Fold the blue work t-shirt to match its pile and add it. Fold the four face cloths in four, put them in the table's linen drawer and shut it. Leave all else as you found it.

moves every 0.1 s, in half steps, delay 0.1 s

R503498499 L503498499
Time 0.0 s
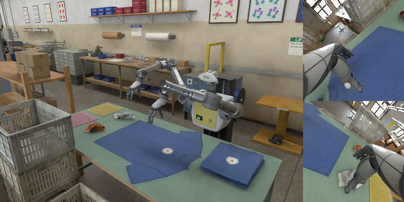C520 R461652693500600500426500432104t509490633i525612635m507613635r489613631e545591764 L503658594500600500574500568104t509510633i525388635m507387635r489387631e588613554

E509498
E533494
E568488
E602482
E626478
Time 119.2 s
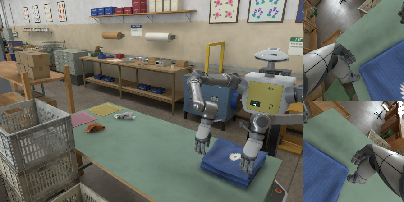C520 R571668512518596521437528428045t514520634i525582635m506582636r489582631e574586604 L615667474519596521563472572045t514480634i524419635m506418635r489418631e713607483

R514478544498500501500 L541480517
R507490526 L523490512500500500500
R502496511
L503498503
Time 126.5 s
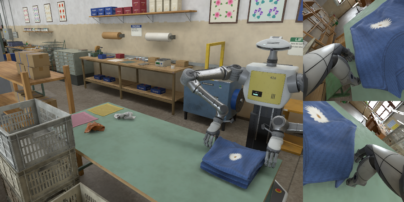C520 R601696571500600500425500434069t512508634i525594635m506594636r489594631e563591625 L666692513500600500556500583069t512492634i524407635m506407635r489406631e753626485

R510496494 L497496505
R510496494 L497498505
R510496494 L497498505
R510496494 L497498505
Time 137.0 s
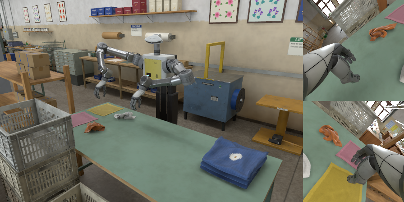C520 R377660732500600500434500425050t513518634i525584635m506584635r489584631e371557817 L464660657500600500566500576050t513482634i525416635m506416635r489416631e565596645

hold
hold
hold
hold
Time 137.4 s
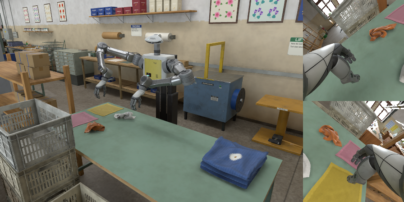C520 R378660732500600501434500425050t513518634i525584635m506584635r489584631e371557817 L465660656500600500566500575050t513482634i525416635m506416635r489416631e565596645

hold
R508500501499502496500
R521502497498506489500
R540506494496510480500
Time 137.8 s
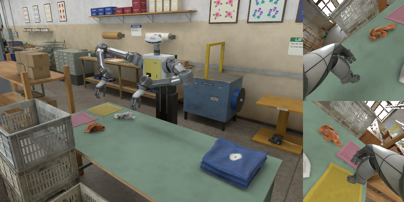C520 R378660732501600500434501425050t513518634i525584635m506584635r489584631e371557817 L464660657500600500566500575050t513482634i525416635m506416635r489416631e565596645

R560508493494516468500e497512487
R579510490490524455500e495514485
R596504483490532443500e496518483
R611498478491540434500e493524482
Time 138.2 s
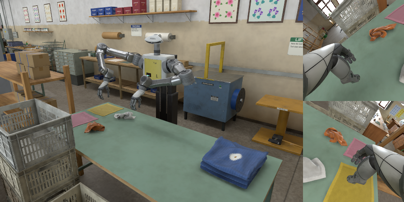C520 R387661730517598496428510431050t513518634i525584635m506584635r489584631e370559815 L464660657500600500566500575050t513482634i525416635m506416635r489416631e565596645

R622488473493548424500e491530484
R628476468496556413500e490532485
R629462463500564405500e493536480
R621448453503572397500e493540480
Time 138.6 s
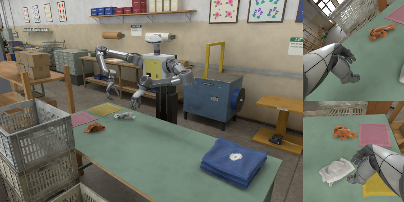C520 R415659723562575476424549457050t513518634i525584635m506584635r489584631e369564812 L464660656500600500566500575050t513482634i525416635m506416635r489416631e565596645

R607436447511578390500e491548484
R591428440520584385500e490556485
R568426435530590379500e490562488
R543430434537592375500e492564488
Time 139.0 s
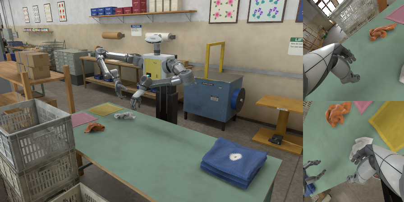C520 R438645711576523439467594495050t513518634i525584635m506584635r489584631e368571808 L464660656500600500566500575050t513482634i525416635m506416635r489416631e565596645

R518442432545596371500
R495458436551596369500
R476478439555600365500
R456492443555604362500
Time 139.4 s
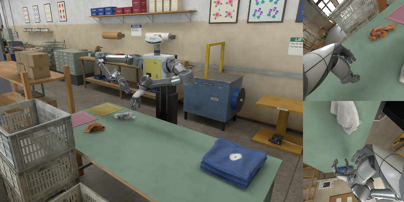C520 R440632695527500404558580516050t513518634i525584635m506584635r489584631e367581804 L465660656500600500566500575050t513482634i525416635m506416635r489416631e565596645

R441504450551608366500
R432514467545610374500e503570495
R432526485538608388500e503562497
R435536504533604397500e506556495
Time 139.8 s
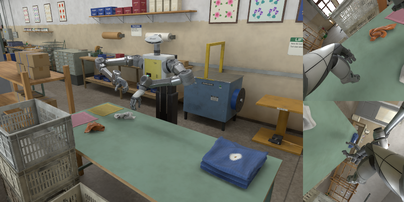C520 R427634685470540414595501468050t513518634i525584635m506584635r489584631e367594803 L464660656500600500566500575050t513482634i525416635m506416635r489416631e565596645

R443548520531598407500e506554498
R449554533527596415500e507550496
R460556542525592425500e507546496
R467556550524586437500e507540496
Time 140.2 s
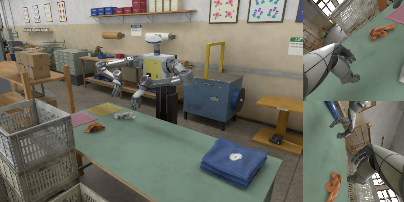C520 R414645689465581454537467413050t513518634i525584635m506584635r489584631e368605803 L464660656500600500566500575050t513482634i525416635m506416635r489416631e565596645

R476554555522580446500e507536496
R483548557522572455500e509534495
R486540554520564465500e507528496
R491534550519556473500
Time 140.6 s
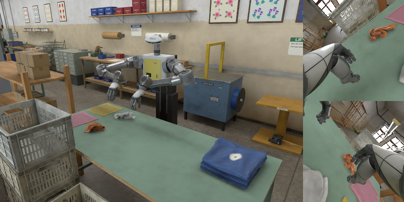C520 R410657700485597483472480406050t513518634i525584635m506584635r489584631e369612803 L464660656500600500566500575050t513482634i525416635m506416635r489416631e565596645

R494528545516546481500
R497522539512536487500
R498514531509528492500
R499508520506518495500
